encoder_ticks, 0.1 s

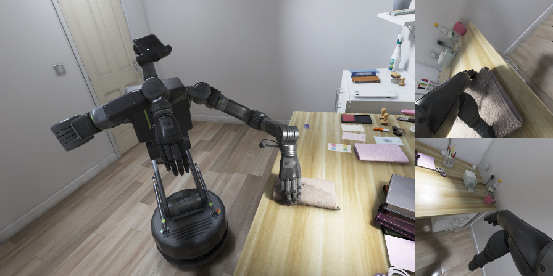R joints 110 16 -77 95 -114 97 -106, 532 9 278, 0 0 -100, 100 0 0, 96, tips 15 -12 123, 21 106 124, 4 106 125, -13 107 122, -28 104 102. L joints 36 51 -16 89 66 -67 -39, 558 392 9, 15 17 -97, -73 68 1, 96, tips 14 36 106, 20 -122 113, 4 -122 115, -13 -119 114, -28 -115 94. Torso joints 191. Camera 1098 -31 634, -86 20 -47, 31 94 -15
3299,2226,1176,3125,748,3156,847,96,15,-12,123,21,106,124,4,106,125,-13,107,122,-28,104,102,2455,2628,1863,3062,2794,1290,1605,96,14,36,106,20,-122,113,4,-122,115,-13,-119,114,-28,-115,94,191

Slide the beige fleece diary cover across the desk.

3299,2226,1176,3125,748,3156,847,96,15,-12,123,21,106,124,4,106,125,-13,107,122,-28,104,102,2453,2629,1865,3068,2797,1291,1610,96,13,36,106,20,-122,114,4,-122,115,-13,-119,114,-28,-115,94,191
